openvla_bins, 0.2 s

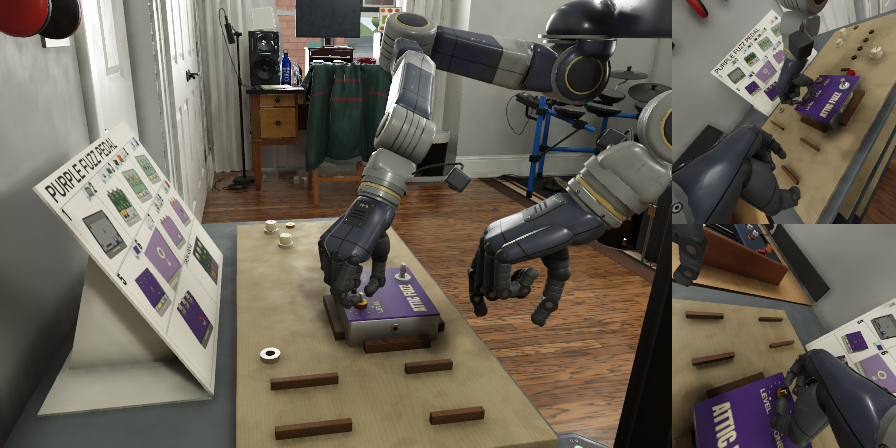R 33 106 706, 1 93 37, -66 28 -70, 8, tips 18 31 106, 18 63 108, 6 43 74, -10 40 66, -22 39 59. L 186 91 559, -3 94 35, 97 12 -23, 28, tips 15 -17 124, 15 -76 125, 6 -43 74, -10 -40 66, -21 -39 59. Base. Camera 405, 1 -94 -34

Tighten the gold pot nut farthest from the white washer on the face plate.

128 128 127 127 83 112 21 128 128 128 128 128 128 128 128 128 128 128 128 128 128 128 128 128 128 128 128 128 73 128 128 128 128 128 128 128 128 128 128 128 128 128 128 128 128 128 128
